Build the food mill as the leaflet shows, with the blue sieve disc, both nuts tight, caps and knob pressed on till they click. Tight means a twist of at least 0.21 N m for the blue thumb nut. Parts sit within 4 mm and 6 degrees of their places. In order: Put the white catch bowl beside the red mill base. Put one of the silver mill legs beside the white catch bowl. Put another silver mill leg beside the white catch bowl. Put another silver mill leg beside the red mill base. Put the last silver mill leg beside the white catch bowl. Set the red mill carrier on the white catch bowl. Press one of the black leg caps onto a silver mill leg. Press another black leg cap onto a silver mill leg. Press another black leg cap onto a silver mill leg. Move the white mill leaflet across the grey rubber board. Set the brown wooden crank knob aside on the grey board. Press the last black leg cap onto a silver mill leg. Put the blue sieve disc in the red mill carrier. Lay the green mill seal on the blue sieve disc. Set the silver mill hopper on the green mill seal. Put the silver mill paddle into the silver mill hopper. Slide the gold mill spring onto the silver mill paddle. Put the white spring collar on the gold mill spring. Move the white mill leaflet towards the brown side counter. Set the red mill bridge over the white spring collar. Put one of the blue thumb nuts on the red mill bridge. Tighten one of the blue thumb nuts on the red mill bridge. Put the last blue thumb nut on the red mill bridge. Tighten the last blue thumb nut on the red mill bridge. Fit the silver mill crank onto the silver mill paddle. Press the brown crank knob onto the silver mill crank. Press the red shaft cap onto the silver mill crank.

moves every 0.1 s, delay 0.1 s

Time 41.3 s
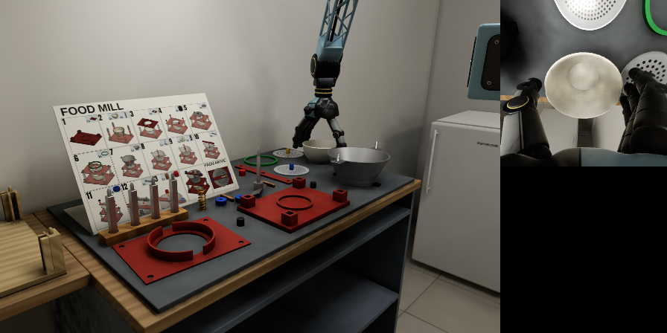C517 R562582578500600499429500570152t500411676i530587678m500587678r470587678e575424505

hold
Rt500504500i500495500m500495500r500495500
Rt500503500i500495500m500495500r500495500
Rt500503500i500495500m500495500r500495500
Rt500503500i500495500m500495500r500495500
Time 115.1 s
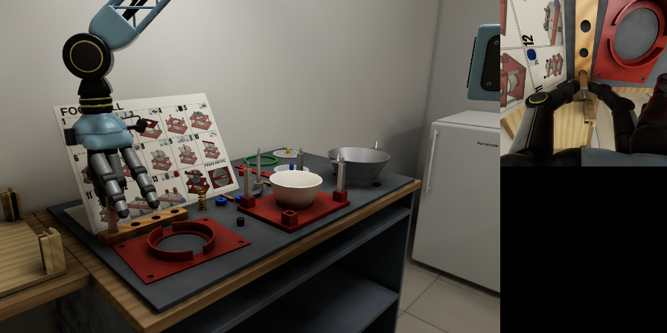C517 R431573427504600496571494430009t500483676i530623658m500515678r470622659e513428451

Rt500520491i500492506m500470485r500492506
R500499500i500492506r500492506
R500493500i500492506r500492506
R500486500i500492505r500492505
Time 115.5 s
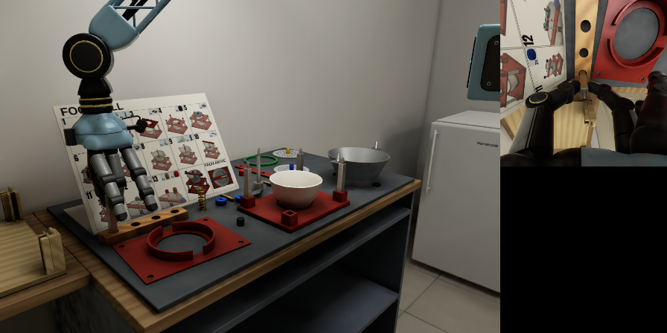C517 R431572427504600496571494430007t500484675i530612667m500514677r470612667e513427451

R500480500i500492505r500492505
R502477500i500492505r500492505
R515479502i500492505r500492505
R532482505
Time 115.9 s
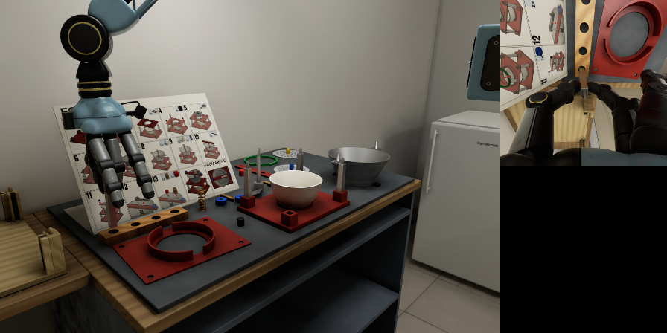C517 R434563427504600496572494430007t500484675i530603673m500514677r470602673e517419452

R546488508
R553493508
R555497508
R555498508
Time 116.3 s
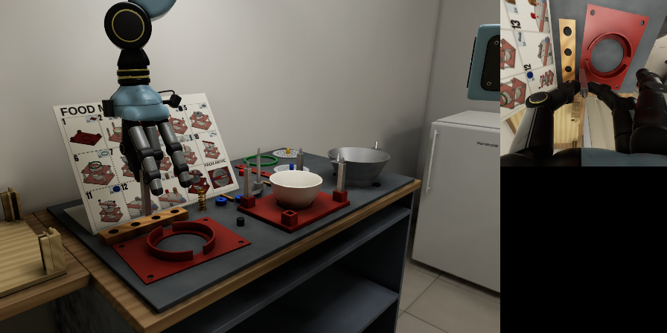C517 R455560431503600496571495430007t500484675i530599675m500514677r470599675e528405456

R555498508
R555498508
R554499508500501499500
R554499508
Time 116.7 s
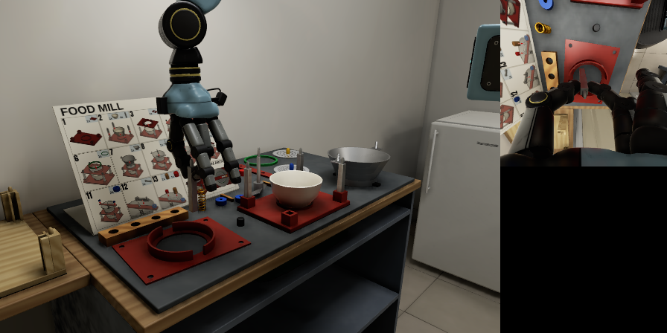C517 R476559434503600496571495430007t500484675i530599675m500514677r470599675e536397458

R554498508
R555498508
R555499509
R554499508499500499500
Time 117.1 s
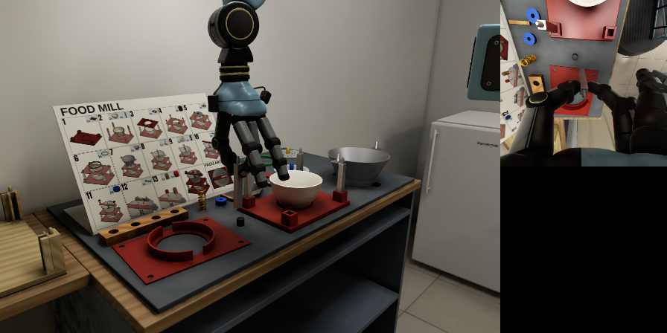C517 R503559439503600496571495430007t500484675i530599675m500514677r470599675e547385458

R551499507
R546499506
R534501505
R522503504
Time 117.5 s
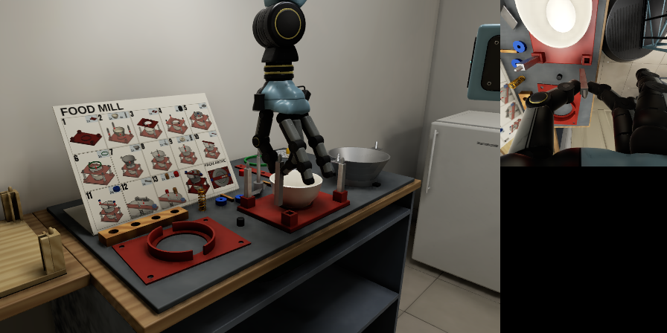C517 R522559442503600495571494430007t500484675i530599675m500514677r470599675e554380457

R511503502
hold
R501500500
R500500500
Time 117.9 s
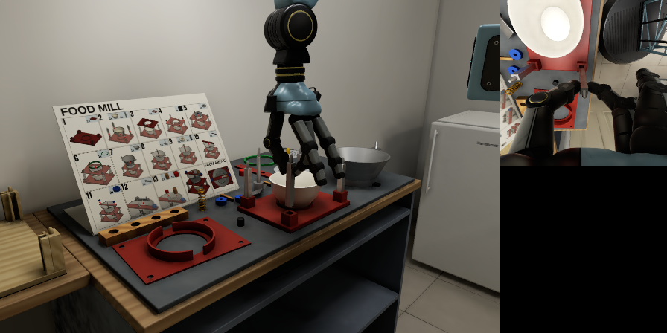C517 R525559443504600496571494430007t500484675i530599675m500514677r470599675e554380457

hold
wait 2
R501501500
R501503500501501500500
R502505500502501501500
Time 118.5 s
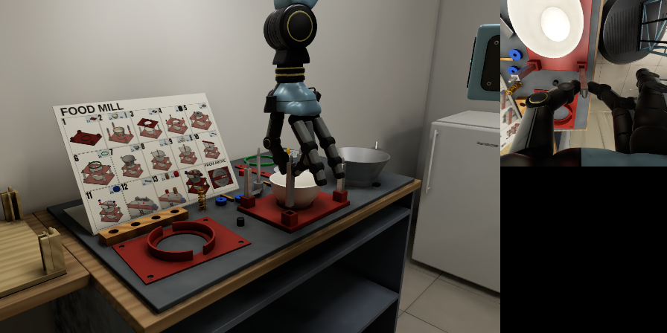C517 R525560443504600496571494430007t500484675i530599675m500514677r470599675e553380457

R502504500
R501503500
R500504501
R500505501
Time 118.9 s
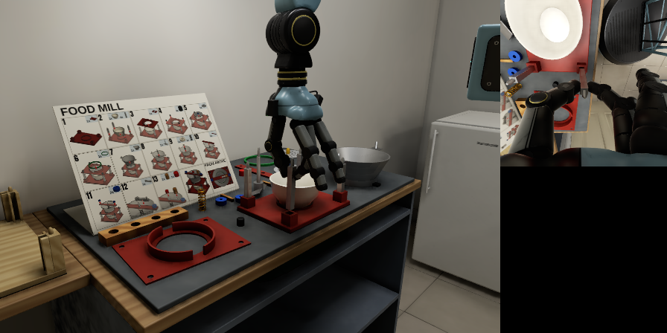C517 R526562443503600497570496429007t500484675i530599675m500514677r470599675e549381453

R500505500
R500505500
R500505500
R500505500
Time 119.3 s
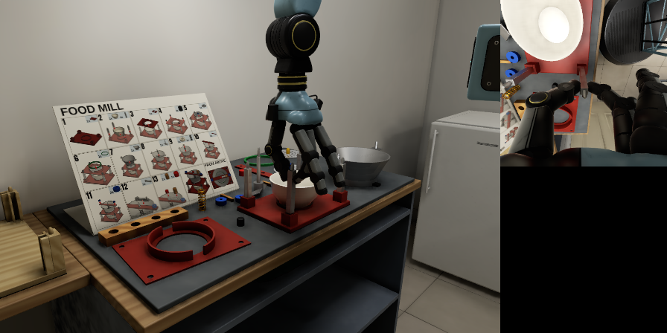C517 R526564443503600497570496429007t500484675i530599675m500514677r470599675e547382452

R500505500
R500505500
R500505500
R500505500
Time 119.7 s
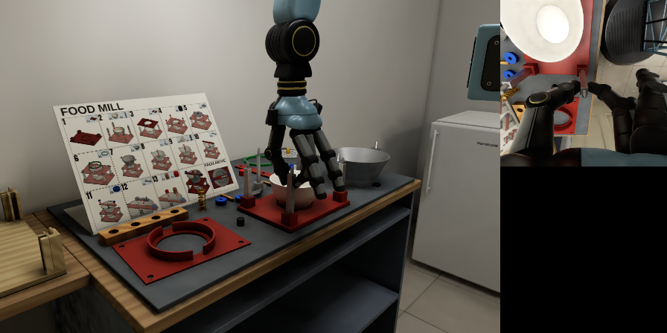C517 R525566443503600497570496429007t500484675i530599675m500514677r470599675e544384451

R500505500
R500505500
R500506500
R501506500
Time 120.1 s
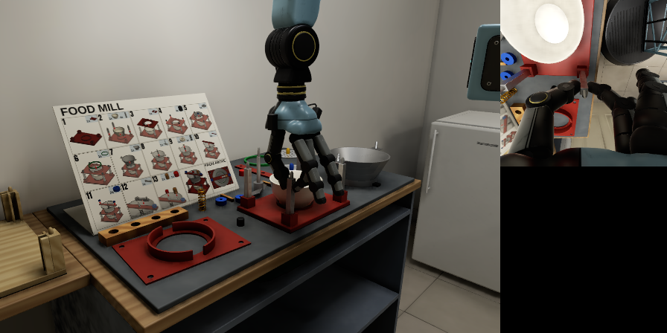C517 R525569443503600497570496429007t500484675i530599675m500514677r470599675e540386450

R501505500
R500505500
R500506500
R500499500
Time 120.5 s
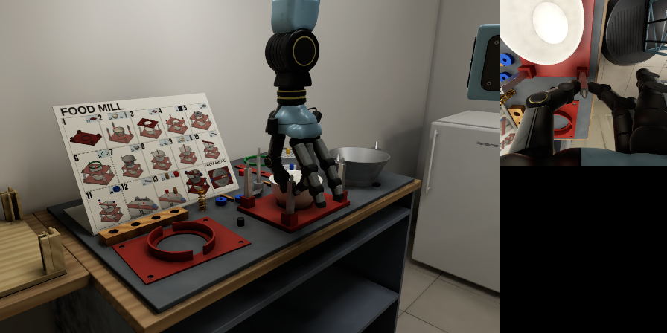C517 R525571443503600497570496429007t500484675i530599675m500514677r470599675e538387449

hold
hold
hold
hold
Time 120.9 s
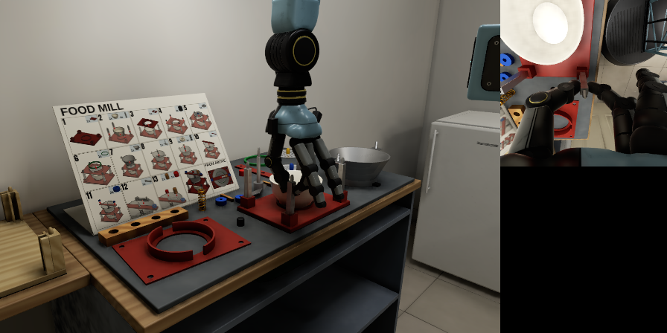C517 R525570443503600497570496429007t500484675i530599675m500514677r470599675e539387449

hold
Rt500515493m500476488
Rt500507499i500499500m500490496r500499500
Rt500477509i500496501m500516506r500496501
Rt500446508i500493502m500549507r500494502
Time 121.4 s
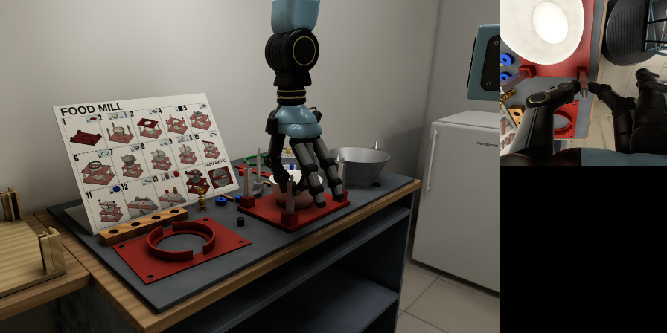C517 R525570443503600497570496429012t500481677i530598675m500516678r470597676e539387449

R500501500t500437503i500493502m500570501r500494502
Rt500446495m500557496
Rt500465491i500498501r500497501
Rt500480494m500514496
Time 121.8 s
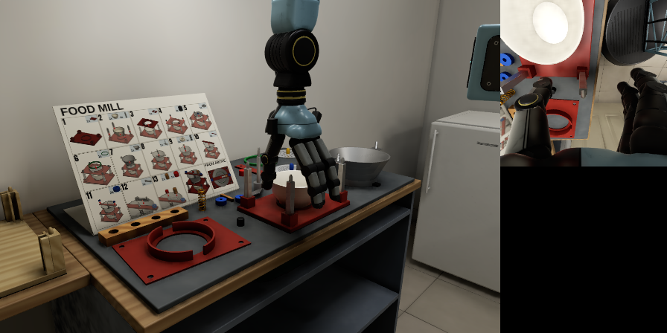C517 R525570443503600497570496429136t500422681i530591677m500581681r470592677e539387449

Rt500492497
R500499500t500497498i500497501m500501499r500497501
R501492500t500499499i500499500m500501499r500499500
R501483500t500503501i500497501m500498500r500496501
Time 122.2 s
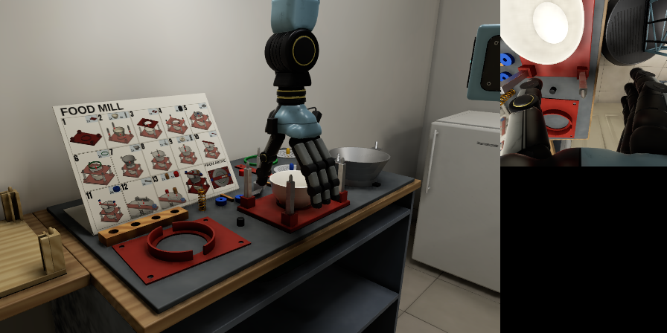C517 R525569443503600497570496429152t500410677i530589678m500588679r470589678e540386449

R501477500t500499499i500499500m500500499r500499500
R498478500500502500500t500501500m500499500r500499500
R486491495500511500500t500509503i500495502m500495502r500495502
R473504490500521500500t500500499i500499500m500499500r500499500
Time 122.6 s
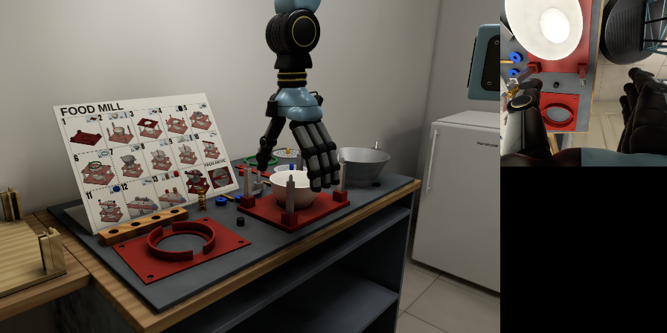C517 R523561442503600498565496424152t500412677i530587679m500587679r470587679e548380452

R465512487500528500500t500505502i500497501m500497501r500497501
R463513487500530501500t500510503i500495502m500494502r500495502
R463513487501531501500t500497499i500502499m500501499r500502499
R462513487501531501500t500502500i500499500m500499500r500499500
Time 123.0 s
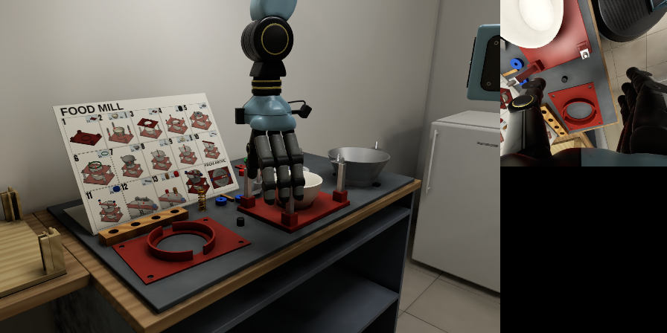C517 R508567436501600497526497403140t500419680i530583680m500582680r470583680e537386445

R462513485501531501500t500506501i500497500m500497500r500497500
R463513487501531500500t500495498i500502499m500503499r500502499
R463513486501530500500t500493497
R462513486501530501500
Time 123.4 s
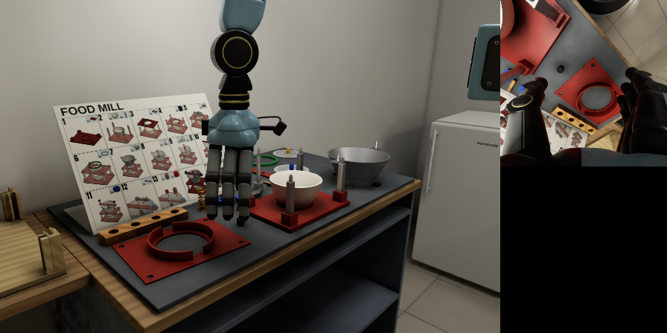C517 R491573430501600498479498402146t500416678i530585679m500585679r470585679e525393435

R462513486501530501500r500502499
R463512487501530500500
R465511488501528500500
R470511489501525500500
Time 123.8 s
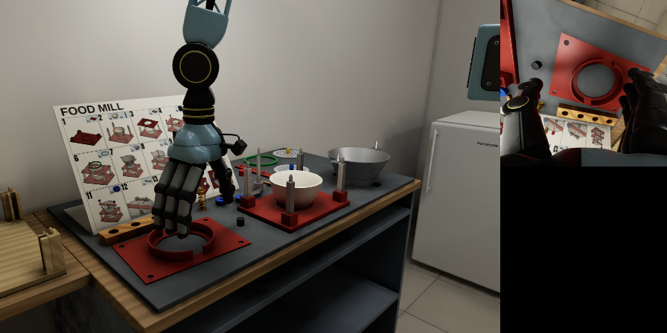C517 R476578424501600499438500422151t500412676i530586679m500586678r470586678e516401424

R478510492501518501500
R487509495500511501500
R494505498500505501500
R498502500
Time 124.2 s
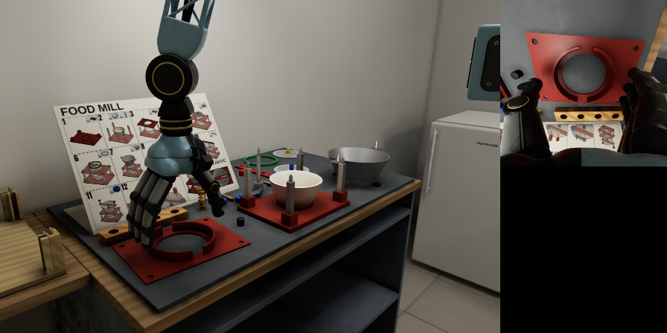C517 R469582421500600500423500436152t500411676i530586679m500586678r470586678e512405419

R500500499500500500500
hold
hold
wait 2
R500501500
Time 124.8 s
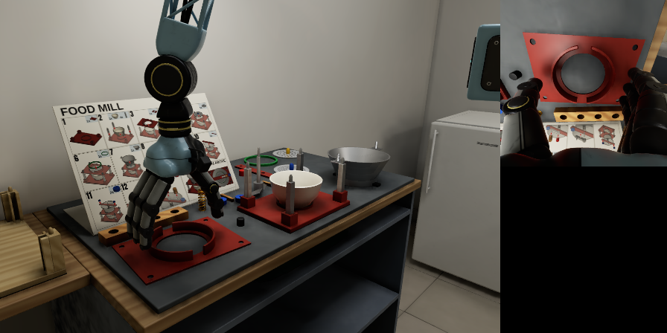C517 R469582421500600500423500436152t500411676i530586679m500586678r470586678e512405419

R500503500
R501505500
R501506500
R500506500
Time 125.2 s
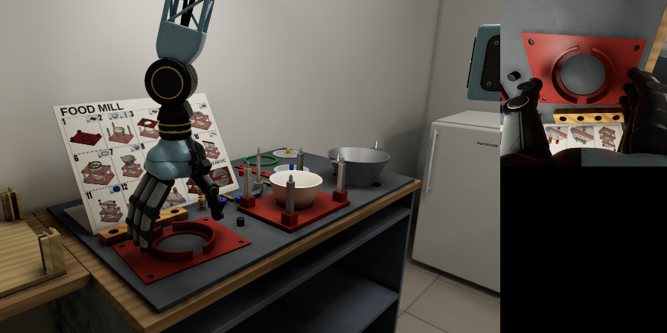C517 R469584421500600500423500436152t500411676i530586679m500586678r470586678e511407419

R500505499
R501505499
R501506500
R500506500
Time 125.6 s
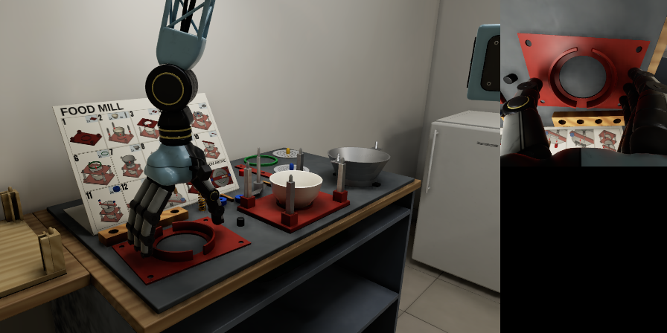C517 R469586420500600500423500436152t500411676i530586679m500586678r470586678e510409419

R500506500
R500505500
R500505500
R500505501
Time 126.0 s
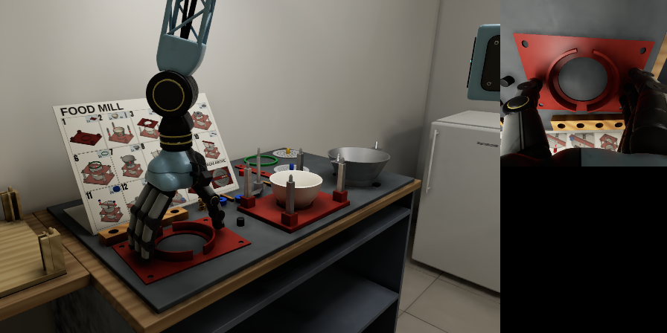C517 R469588420500600500423500436152t500411676i530586679m500586678r470586678e509411419

R500505500
R500504500
R500504500
R500504500
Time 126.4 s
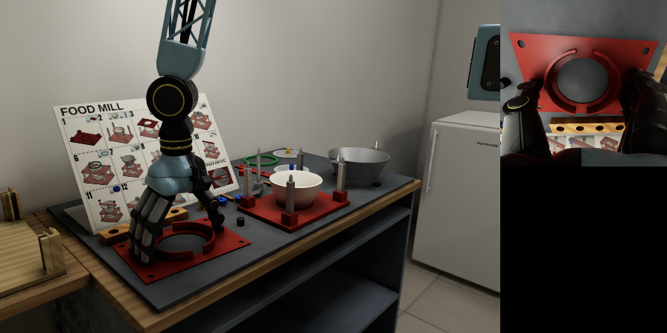C517 R469590420500600500424500436152t500411676i530587678m500586678r470587678e508413419

R500500500
hold
hold
R501500500
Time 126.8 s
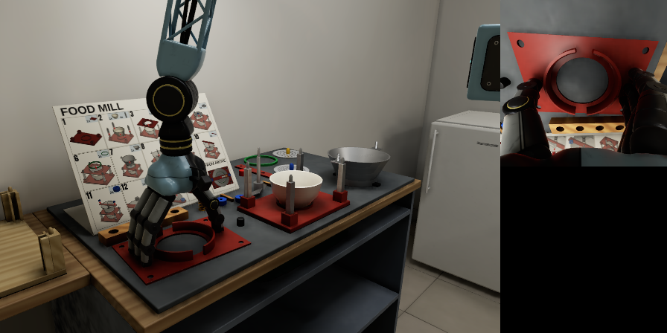C517 R469590420500600500423500436152t500411676i530587678m500587678r470587678e508413419

hold
Rt500501500i500499499
Rt500503500m500499500r500498500
Rt500506500i500495500m500495500r500495500
Ri500494500r500495500
Rt500504500i500494500m500495500r500495500
Rt500503500i500495500m500495500r500495500
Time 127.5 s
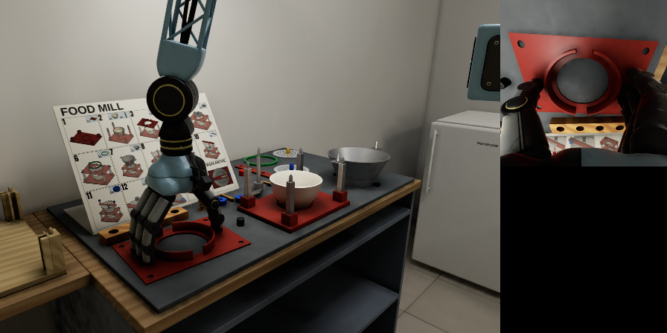C517 R469590420500600500423500436141t500417676i530580678m500581678r470580678e508412419

Rt500503500i500494500m500495500r500495500
Rt500503500i500494500m500495500r500495500
Rt500503500i500494500m500495500r500495500
Rt500504500i500494500m500495500r500495500
Rt500504500i500494500m500495500r500495500
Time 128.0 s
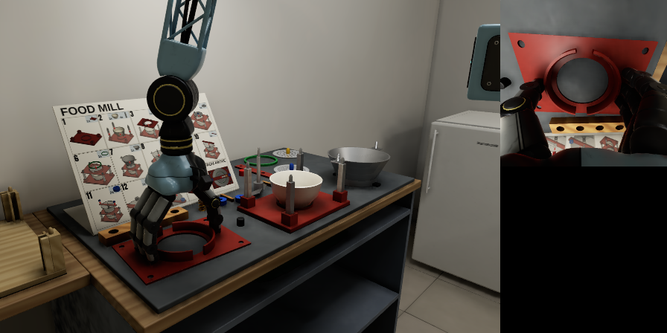C517 R469590420500600500423500436132t500420676i530573678m500575678r470574678e508412419

Rt500499500i500493500m500495500r500495500
Ri500493500m500499500r500495500
Ri500493501r500494500
Ri500493501r500494500
Ri500493501r500494500
Rr500499500
R501501501t500503501i500498501r500498501
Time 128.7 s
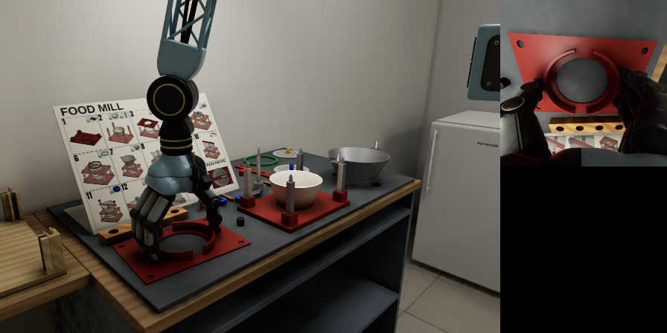C517 R469590420500600499423499436133t500418676i530566677m500574678r470568677e508412420

Rt500513502i500495501m500495501r500495501
Rt500521502i500490501m500490501r500489501
Rt500526502i500486501m500487502r500485501
Rt500524502i500485501m500487502
hold
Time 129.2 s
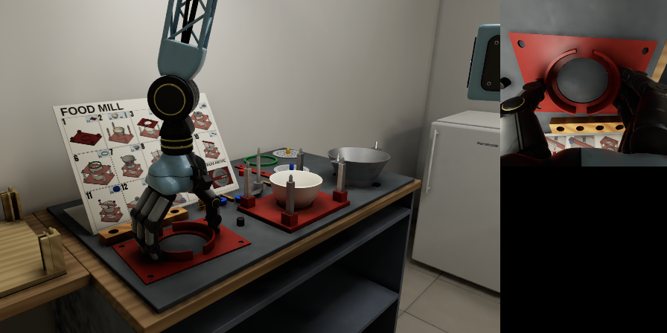C517 R469590420500600499424499436128t500422676i530567678m500573678r470568678e508412420

Rm500486502
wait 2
R500489500
R500476500
R500461500
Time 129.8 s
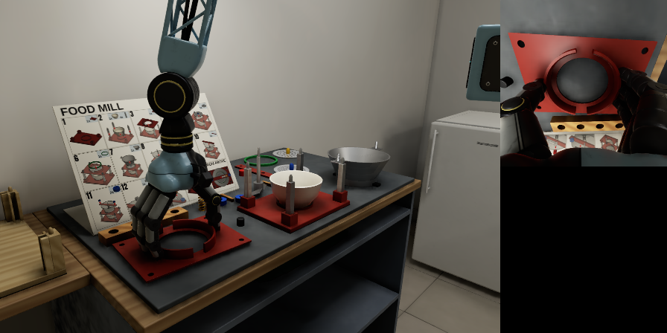C517 R469586420500600500423500436128t500422676i530566678m500573678r470567678e510408419

R501452501
R504448504
R510450508
R519456516500499500500
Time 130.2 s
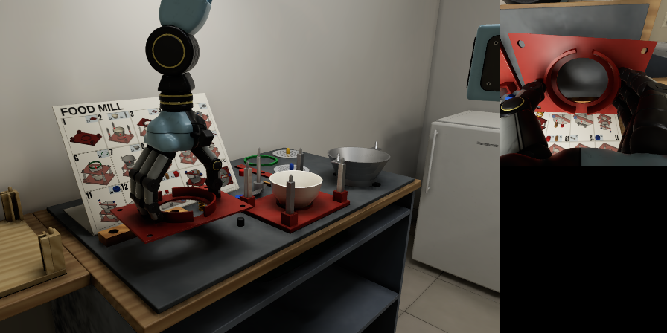C517 R471565422500600500424500436128t500422676i530566678m500573678r470567678e521392420

R528464523
R535476529500499499500
R538486531500499499500
R540494532500499499500
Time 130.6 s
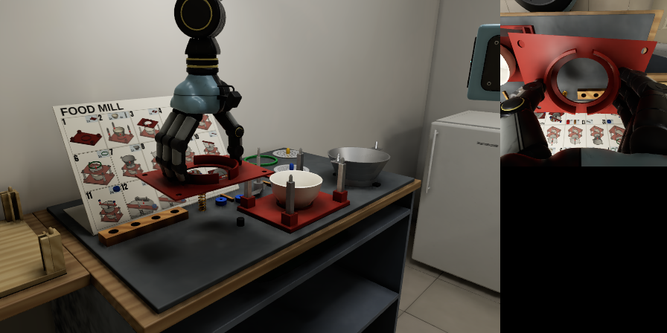C517 R485554434500600500425500434128t500422676i530566678m500573678r470567678e534380427

R541497533500499499500
R542498533500499499500
R541498533500499500500
R541498533500498500500
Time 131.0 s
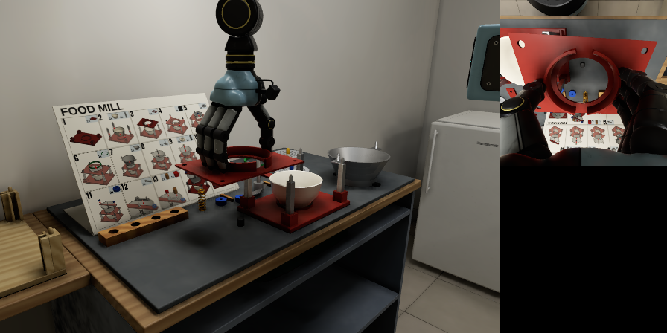C517 R502554448499600500426500432128t500422676i530566678m500573678r470567678e544377438

R541498533
R541498533500499499500
R541498532500499499500
R537498530
